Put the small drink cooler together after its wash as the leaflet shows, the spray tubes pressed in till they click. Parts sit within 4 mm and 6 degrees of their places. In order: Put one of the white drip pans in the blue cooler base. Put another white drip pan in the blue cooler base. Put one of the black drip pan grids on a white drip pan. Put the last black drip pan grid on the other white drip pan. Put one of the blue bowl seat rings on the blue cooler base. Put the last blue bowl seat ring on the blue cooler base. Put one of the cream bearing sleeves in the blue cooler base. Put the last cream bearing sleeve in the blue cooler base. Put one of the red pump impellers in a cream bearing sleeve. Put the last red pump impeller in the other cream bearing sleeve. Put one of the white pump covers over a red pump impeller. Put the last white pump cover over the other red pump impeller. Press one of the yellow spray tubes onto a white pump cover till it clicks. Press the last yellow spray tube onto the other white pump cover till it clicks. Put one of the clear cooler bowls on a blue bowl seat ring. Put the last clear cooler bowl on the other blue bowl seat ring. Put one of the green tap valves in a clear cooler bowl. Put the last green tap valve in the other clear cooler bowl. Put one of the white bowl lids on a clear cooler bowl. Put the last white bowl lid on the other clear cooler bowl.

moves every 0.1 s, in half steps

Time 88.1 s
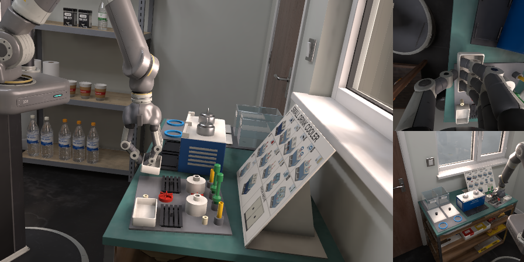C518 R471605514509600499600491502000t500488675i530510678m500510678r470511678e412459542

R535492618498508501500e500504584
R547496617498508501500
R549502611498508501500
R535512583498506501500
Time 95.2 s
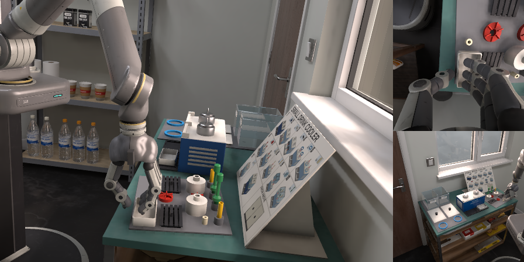C518 R474611454508600501600492506017t500478676i530519678m500519678r470520678e423475511

R502530500
R500518500
R500506500
hold
Rt500504500i500496500m500496500r500496500
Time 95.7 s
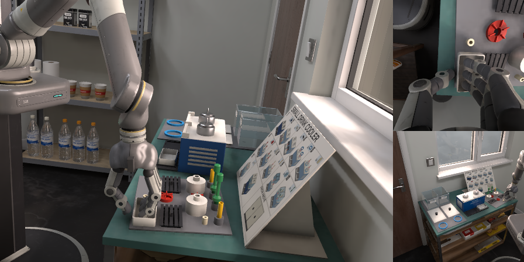C518 R474614454508600501599492506017t500478676i530519678m500519678r470520678e424477510

Ri500495500m500495500
Rt500505500i500495500m500495500r500496500
Rt500505500i500495500m500495500r500495500
Rt500504500i500495500m500495500
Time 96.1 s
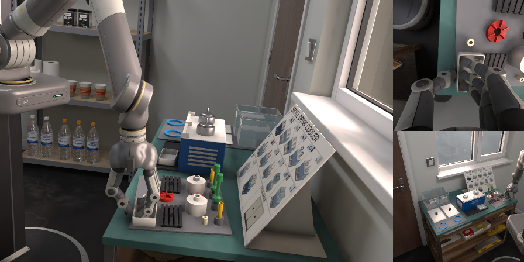C518 R474614454508600501599492506007t500483676i530514678m500514678r470515678e424477510

Rt500504500i500495500m500495500r500495500
Rt500504500i500495500m500495500r500495500
Rt500505500i500496500m500496500r500495500
Rt500501500i500499500m500499500r500500499
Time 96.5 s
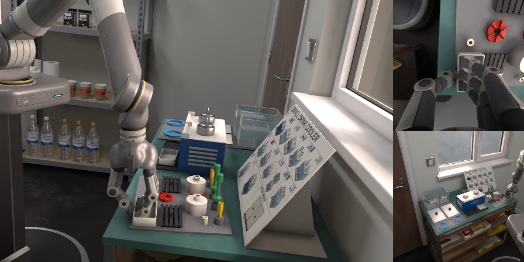C518 R474614454508600501599492506000t500486676i530509679m500509679r470510678e424477510

Rt500504498i500498499m500498499r500499499
Rt500506497i500497498m500496498r500498499
Rr500497499
Rt500507497i500496499m500495498r500496499
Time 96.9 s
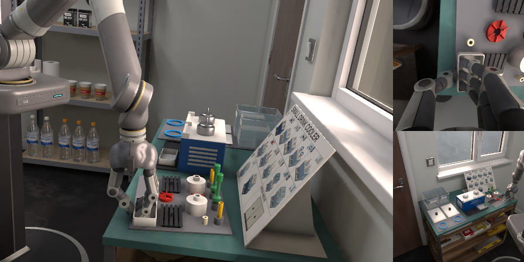C518 R474614454508600501599492506000t500487676i530509678m500509679r470511678e424477510

hold
hold
R500478500
R500454502
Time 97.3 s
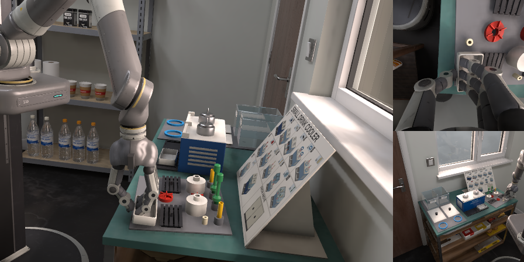C518 R474611454509600501599491506000t500487676i530509679m500509678r470510678e423476510

R498442510
R496446524
R493462554
R492480584500502500500
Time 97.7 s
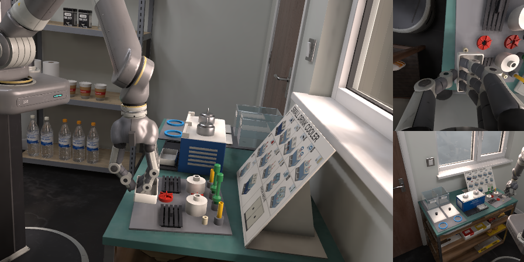C518 R473601463509600500599491505000t500487676i530509679m500509678r470510678e418468517

R495492606498504500500
R496496616e484470572
R499498621500502502500
R505498623500504502500
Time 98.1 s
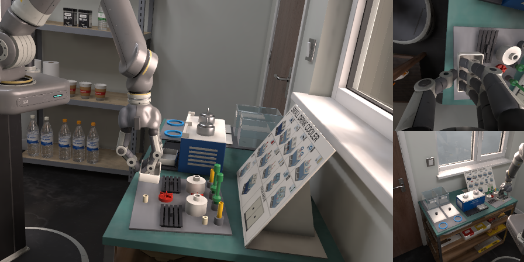C518 R472600489509600499600491503000t500487676i530509679m500509678r470510678e414461532

R508498619
R512496620500502502500
R514498621500504502500
R515498621
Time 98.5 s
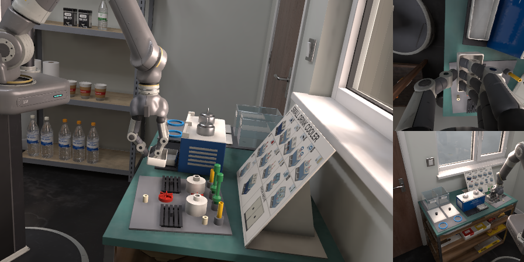C518 R475600516508600498600492500000t500487676i530509679m500509678r470510678e411458546

R518498620502502500500
R518498618500504500500e492502564
R518500618e494506566
R518500620500502500500
